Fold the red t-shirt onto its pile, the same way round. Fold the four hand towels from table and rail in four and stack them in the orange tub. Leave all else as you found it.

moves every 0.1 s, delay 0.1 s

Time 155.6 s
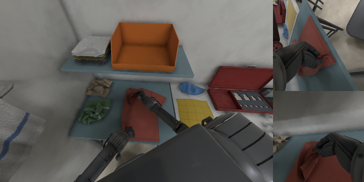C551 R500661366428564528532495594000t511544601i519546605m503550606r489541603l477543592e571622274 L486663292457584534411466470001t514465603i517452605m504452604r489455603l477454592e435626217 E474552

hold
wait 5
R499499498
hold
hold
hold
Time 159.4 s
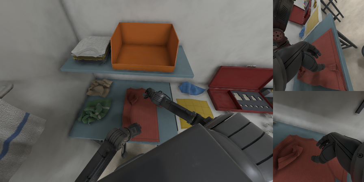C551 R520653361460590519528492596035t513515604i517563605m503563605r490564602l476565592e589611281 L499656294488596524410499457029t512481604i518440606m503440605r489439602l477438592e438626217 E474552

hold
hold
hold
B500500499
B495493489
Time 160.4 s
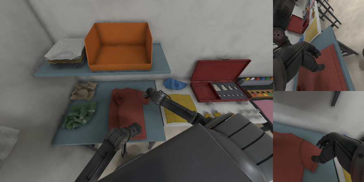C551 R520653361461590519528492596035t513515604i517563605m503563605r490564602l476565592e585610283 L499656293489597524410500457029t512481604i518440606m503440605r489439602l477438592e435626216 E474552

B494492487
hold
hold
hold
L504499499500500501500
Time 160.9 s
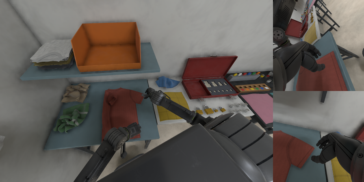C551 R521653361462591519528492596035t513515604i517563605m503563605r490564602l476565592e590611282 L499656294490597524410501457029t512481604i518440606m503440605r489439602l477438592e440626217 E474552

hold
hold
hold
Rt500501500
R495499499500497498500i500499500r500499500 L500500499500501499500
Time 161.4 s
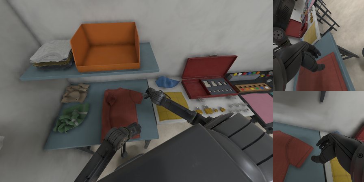C551 R520653361462590519528492596035t513515604i517563605m503563605r490564602l476565592e589611282 L499656294489597524410500457029t512481604i518440606m503440605r489439602l477438592e438626217 E474552

R492499499500493496500t500502500i500498500m500498500r500498500l500499500 L502500499499502499500
R484498499501488493500t500505499m500499500 L502500500498503498500
R476498500501484491500t500502500m500498500r500498500l500497500 L501501500497503498500
R470498500501482490500t500503500i500499500r500498500 L500501500496504497500
R467498501501481489500t500508499i500496500m500498500r500497500l501497500 L500501500496505497500
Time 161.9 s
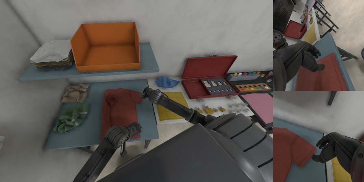C551 R514653361468594514512489599030t513519604i517561605m503561605r490561602l476563592e586610287 L499656294492597521408501460029t512481604i518440606m503440605r489439602l477438592e437626219 E474552

R465498501501480489500t500499500i500499500m501500500 L501500500496505497500
R463498501500480488500t500505499i500497500m500498500r500498500l500498500 L501501500497505497500
R462498500500480488500t500498501 L501501500497504497500
R460498500500480489500t500502500m500499500r500498500l500498500 L500500500497504497500
R458498500501480489500t500508498i500496499m500498499l500498500 L500500500496505497500
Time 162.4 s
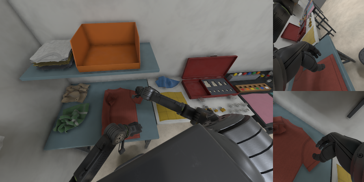C551 R499653361480598507483490598024t513522604i517558605m503559605r490558602l477560592e578610297 L500657294497599517406503466029t512481604i518440606m503440605r489439602l477438592e436625222 E474552

R457498501501479489500t500501500i500497500m500496500r500497500l500497500 L500500500496505497500e492496512
R456498501501479489500t500503500i500499500m500499500l500498500 L500500500496505497500
R455498501501480489500t500497502m500500501l500498500 L500500500496504497500
R453498501501480489500t500498500r500498500 L500500499497504498500
R450499500502480490500t500504499i500497500m500498500r500498500l500498500 L500500499498503498500
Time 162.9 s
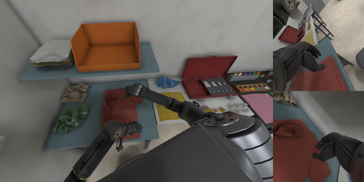C551 R483653362494600504455493589020t513525604i517556605m503558605r490555602l477557592e564609306 L500657294502599511404505472029t512481604i518440606m503440605r489439602l477438592e434624226 E474552

R444500501503479491500t500501500i500499500e451491521
R437502501503479492500t500501500i500501500m500499500r500498500l500498500e444489519 L500499499499501499500
R432504502504479493500t500506498i500498499m500498499
R430506502504479493500t500501500i500496500m500496500r500498500l500498500
R435508501504479493500t500503500i500498500m500499500
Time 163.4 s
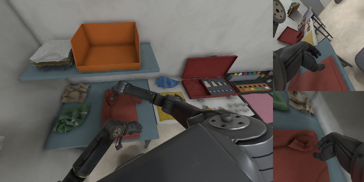C551 R458655363504600508431497572012t513530603i517553604m503554605r490552602l476555592e541604312 L500657294503599510404506473029t512481604i518440606m503440605r489439602l477438592e434624226 E474552

R444511500504480493500t500497502i500501501m500499501
R461518499503481495500t500497501i500501500
R478526498502483497500t500504498i500497499m500497499
R495531496500487499500t500501500i500498500m500497500
R509531493499491501500t500505499i500499500m500498499 L501500499
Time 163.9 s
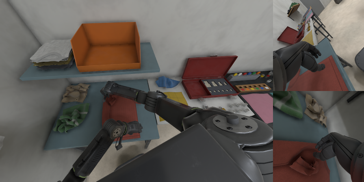C551 R444663363509599513415501553009t513530603i517551604m503552605r490552602l476554592e524600312 L501657294503599510404506473029t512481604i518440606m503440605r489439602l477438592e434624226 E474552

R528522491t501510497i500496499m500498499
R546512489t502518493i500491497m500496498
R556504487t500495502i500500501m500500501
R559500486t499488503i500504501m500503501r500501500l500501500
R556498489499499500500i500504501e561503501
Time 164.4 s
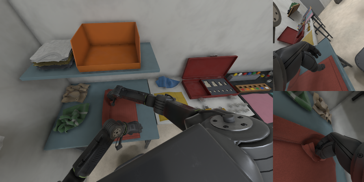C551 R459668360507599513413500549005t513533603i518550605m503550605r490552602l476554592e541606311 L500657294503599510404506473029t512481604i518440606m503440605r489439602l477438592e434624226 E474552

R552496494499498500500i500503500r500502500l500502500e554496503
R547492500498497500500t500495500i500504500m500504500r500504500l500503500
R543488506497497501500m500503500r500503500
R540484510497496501500t500494500i500505500m500505500r500505500l501505500
R538482513497496501500t500497500m500503500r500503500l501503500
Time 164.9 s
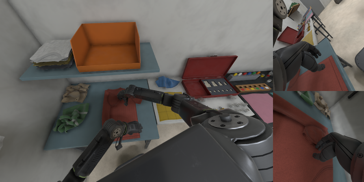C551 R478665360506599510411500546019t513523604i518555605m503556605r490556602l477557592e561603313 L500657294503599510404506473029t512481604i518440606m503440605r489439602l477438592e433624226 E474552

R539483514497495501500t500495500i500505500m500505500r500505500l500505500
R541486515497495501500 L500500499499501501500
R544490515496496502500l500503500 L501501499497503501500e497497510
R547493516495497502500 L502502500496504501500
R550495518495498502500 L503505500495505502500e495494520
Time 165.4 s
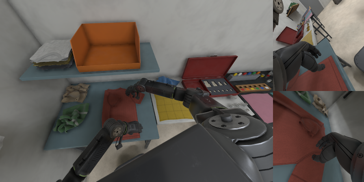C551 R492661365503600507409500541029t512519604i518560605m503560605r490561602l477562592e571597315 L501657294503600508403504475029t512481604i518440606m503440605r489439602l477438592e433624227 E474552

R551495519495498502500 L504507500494505502500e496493521
R546496517496498502500 L504507500495505502500e496493521
R538497513496498502500 L504506500496504501500e497493517
R524498507 Le498495512
L500502499498501500500
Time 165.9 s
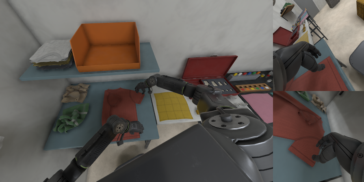C551 R511659372500600500407500538029t512519604i518560605m503561605r490561602l477563592e581591314 L502660294500600501402500481029t512481604i518440606m503440605r489439602l477438592e431621235 E474552

L500500499
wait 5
R500499499
hold
hold
hold
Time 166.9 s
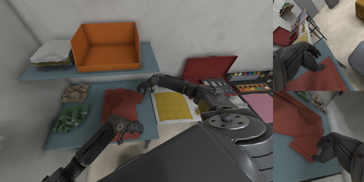C551 R513659373500600500407500538029t512519604i518560605m503561605r490561602l477563592e581590314 L502660294500600500402500481029t512481604i518440606m503440605r489439602l477438592e431621236 E474552

R501501498 L500502498
R502504498 L502504498e497498504
R503508497 L503508498e496497506
R503512497 L504511498501501501500e497497507
R503514497501501500500 L504513498e500498505
R503515498 L503514498
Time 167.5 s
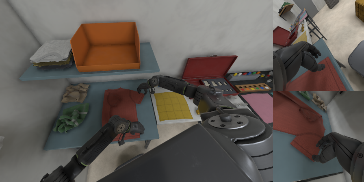C551 R514662372500600500407500538029t512519604i518560605m503561605r490561602l477563592e581591313 L503663294500600500402500482029t512481604i518440606m503440605r489439602l477438592e430620237 E474552

R502516498 L502515498
R501516498 L501515498500501500500
R500513498 L501514499
R499510498 L500511499
R500506499
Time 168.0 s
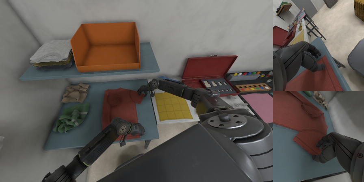C551 R514669372500600500408500538029t512519604i518560605m503561605r490561602l477563592e579595312 L504669294499600500401499483029t512481604i518440606m503440605r489439602l477438592e432620237 E474552

hold
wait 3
L500500499
R499500499 L500501499
R499501499 L500502499
L499502499
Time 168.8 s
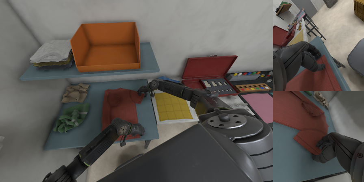C551 R514670372500600500408500538029t512519604i518560605m503561605r490561602l477563592e578595312 L504670294499600500401499483030t512482604i518440606m503440605r489439602l477438592e432620237 E474552

L499503499
L499502499t501501500
R500501499t500501500r500496500l500496500 Lt501498500i500502500m500501500r500505500l500505500
Rt501507499i500498500m500499500r500495500l500495500 Lt501492499i500505499m500503499r500507500l500507500
Rt500502500i500501500m500500501r500497500l500497500 L499501499t502485497i499509498m501504499
Rt501507499i500497500m500498500r500498500l500498500 Lt502482495i499510497m501505498
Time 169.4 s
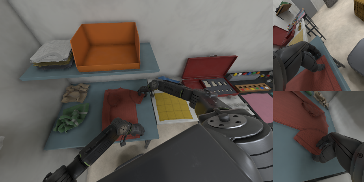C551 R514671372500600501408500538026t513522604i518560605m503560605r490557602l477559592e578596312 L504671294499600500401499483025t512479604i518442605m503441605r489444602l477443592e432620238 E474552

R500501499t501512497i500493499m500496499r500498500l500498500 Lt501488497i500506499r500503500l500502500
Rt501515496i500492499m500495499 L500501499t500497500i500502500m500502500l500502500
R500501498t500510497r500497500l500497500 Lt500504502i500499501r500503500l500503500
Rt500501500i500498500r500497500l500497500 Lt500505502r500503500l500503500
Rt499496502r500497500l500497500 L499501499t499505502m500501501r500503500l500503500
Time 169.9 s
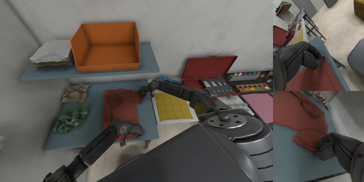C551 R514671372500600501408500538006t514535601i518553604m503555604r490554602l477556592e578596312 L504671294499600500401499483008t514467602i517449604m504445604r489448602l477447592e432620238 E474552

Rt499494503i500501501m500500501 L499502499t499505502
R500501499t499495502r500498500l500498500 Lt499505502i500499501
Rt500496501r500498500l500498500 L499502499r500501500l500501500
Rr500499500l500499500 Lt499505501
Rt500496501i500503501m500501501r500502500l500502500 L498501499t499506501i501497500m500499500r500497500l500497500
Rt500494501i500504501m500502501r500506500l500506500 Lt499508501i501496500m500498500r500494500l500493500
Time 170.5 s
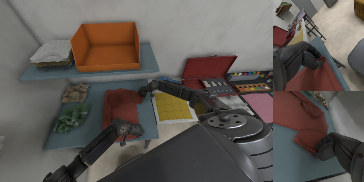C551 R514671373500600501408500538013t513528603i517552605m503554605r490551602l477552592e577596313 L504671294500600500401500483010t513470603i517449605m504446605r489451602l477449592e432621238 E474552

R500501499t500494501m500503501r500506500l500506500 Lt500507502i500495501r500493500l500493500
Ri500505501 L499502499t500507502i500497501
Rt500496501i500505501m500503501 Lt500507502
R499501499t500499501i500503501m500501501r500499500l500499500 L499502499t500500501i500501500m500501500r500504500l500504500
Ri501503501 Lt501493499i500504499m500503500r500506500l500506500
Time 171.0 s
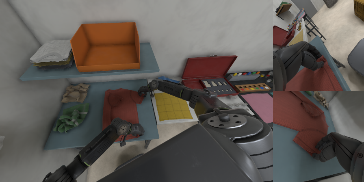C551 R514671373500600501408500538020t513523604i517554605m503555605r490557602l477558592e577596313 L504671294500600500401500483017t513474604i518445605m504444605r489444602l477442592e432620238 E474552

L498502499t501488496i500507498m500504499
R499501499 Lt501490497r500504500l500504500
Rt500505499i500499500m500499500r500495500l500495500 L499501499t501490497i500506499m500503499
Rt501512497i499495499m500498499r500494500l500494500 Lt501493498i500504499
R499500499t501518494i499492498m500496499 Lm500502500r500502500l500501500
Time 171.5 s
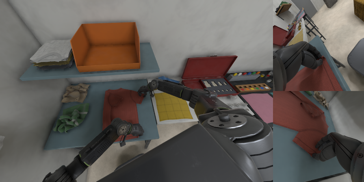C551 R514671373500600500408500538017t513525605i518554605m503554605r490553602l476555592e577596313 L504671294499600500401499483002t513464602i518451604m504448604r489450602l477449592e432620238 E474552

Rt501516495i500492498m500496499r500497500l500497500 L499501499t500497499l500502500
R500500499t501508497r500498500 Lt500499500i500502500r500502500
Rt500501500i500498499m500499500r500498500l500498500 Lt500502501i500501500m500501500
R500501499t500498501i500499500r500498500 L499502498t500503501
Rt499496502m500501501 Lt500503501i499500500r500501500l500501500
Rt500495502i500500501l501499500 Lt500504501i500499500
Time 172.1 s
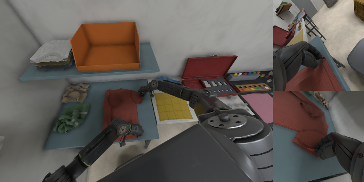C551 R514671373500600501408500538003t513535602i518549604m504550604r490548602l476550592e577596312 L504671294500600500401500483003t513465602i517451604m504449605r489453602l476452592e432620237 E474552

Rr500499500l501499500 L499501499m500500501
Rt500497501l500499500 Lt500500501i500501500m500501500
R500502499t499496501i500501500r500502500l500501500 L499502499t500496499i500503499
Rt500499500r500501500l500501500 Lt501491497i499506498m500503499
R500501499t500506498i500497499m500499500r500499500l500499500 L499502499t501489496i500508498m500504499r500501500
R500501499t501512496i500493498m500497499 L499501499t501489496
Rt501514495i500492498
L499502499t501489495i499508497m500504498r500502500l500502500
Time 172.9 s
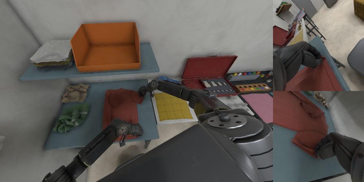C551 R514671373500600500408500538000t513538602i518547604m504549604r490547602l477548592e577596313 L504671294500600500401500483000t513464602i518451605m504451605r489454602l476452592e432620238 E474552

R499501499m500498499r500499500l500499500
Ri499494498m500497499 Lt501488495
Rr500498500l500499500 L498501499
Rt502507497l500499500
Rt502508497 L498502499
Rl500499500 L499502499
hold
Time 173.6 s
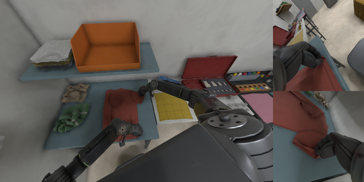C551 R513671373500600500408500538000t513540601i518546604m503548604r490544602l476546592e577596313 L503671294500600500401500483000t513464602i517451605m503451605r489455603l476454592e431620238 E474552

Rm500497499
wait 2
R499496499503500498500i499494497 L499500499501500499500
R498490498506499497500 L498498499502500498500
R496482498511499495500 L498494498504500496500
R494474496515498494500i500493498 L497491498505500495500
R491471495518498493500 L496489497505500494500
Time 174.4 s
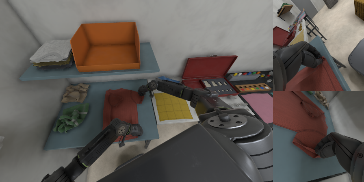C551 R513669372503600506407501538000t513540601i517546604m503548604r490544602l476546592e579594312 L503670294502600502401502483000t513464602i517451605m503451605r489455603l476454592e430620236 E474552

R488470494519498493500 L495489497505500494500
R485472495519498493500t502508496r500499500l500499500 L495489497505500494500
R484474496519498493500m501496499 L494490498506500494500
R482475496519498493500 L493489498506500493500
R481476496517498493500 L492490498505500493500
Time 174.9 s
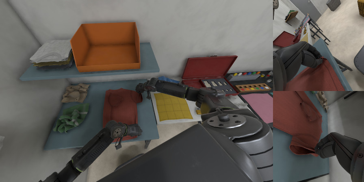C551 R508657372513594532406501535000t513541601i518546605m503548604r490543602l476545592e583593311 L502666293510599510402512484000t513464602i517451605m503451605r489455602l476454592e425620231 E474552

R485482496512499495500
L497496498
L499498499
hold
hold
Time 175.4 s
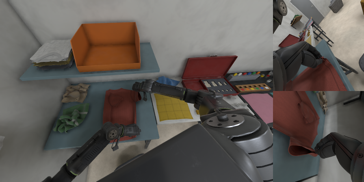C551 R504652371517588544406501534000t513540601i518546605m504548605r490543602l476545592e582595310 L500663293516598513403518484000t513463602i517451605m503451605r489455602l476454592e424620229 E474552

hold
R488491497505499498500 L496495498501500497500
R477483496510498496500 L493491497502500494500
R467479494514498495500 L489490496503500492500
R462480493515498494500 L488491496504500492500
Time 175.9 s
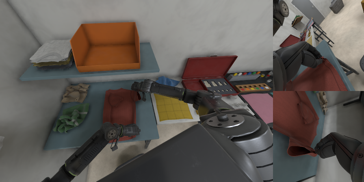C551 R501650371518586548406502533000t513540601i518546605m504548605r490543602l476545592e580596310 L499662293518597514403520484000t513463602i517451605m503451605r489455602l476454592e422620228 E474552

R460485493514499493500 L487493497504500492500
R461490494512499493500 L487495498504499492500
R461495494508499494500 L486498497503499492500
R460499494504500495500 L486499497503499491500
R459502494502500495500 L485501497502500491500
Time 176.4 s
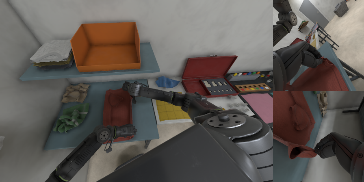C551 R485644370525574563405505531000t513540601i518546605m504548605r490543602l476545592e565603312 L494660292530594519407533485000t513463602i517451605m503451605r489455602l476454592e417618222 E474552

R461504495500501495500 L486501498502500491500
R472503496 L489501498
R484502497 L494500499
R494500498 L498500499501499499500
hold
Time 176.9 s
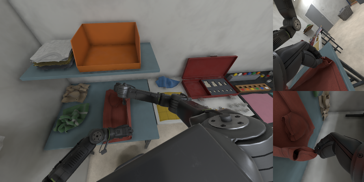C551 R474645368529572563406510532000t513541601i518546605m504548605r490543602l476545592e554605312 L491660292538590521410541486000t513463602i517451605m503451605r489455602l476454592e415617220 E474552

hold
L500500499500500500500
hold
hold
L501499499
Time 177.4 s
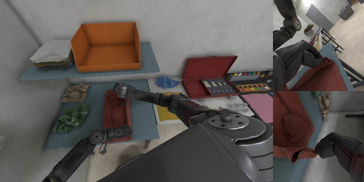C551 R473645368529572563406510532000t513541601i518546605m504548605r490543602l476545592e554605312 L490660292538590522410541485000t513463602i517451605m503451605r489455602l476454592e415617219 E474552

L501499499
R501499499
R502500500
Re501497503
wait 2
R500499499
